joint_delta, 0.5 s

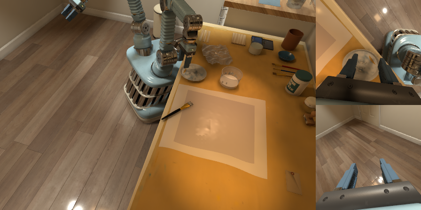R joints -22 3 5 97 134 -39 34, 579 -129 898, 81 12 -57, 14 -99 0, 60. L joints 84 -34 6 102 3 91 95, 124 469 837, 6 1 -100, -10 -99 -2, 55. Torso joints 230. Camera 734 1226 1580, -35 -56 -75, -88 47 5

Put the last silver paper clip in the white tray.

R500500500498501498498500 L501476596451614553611505 T499
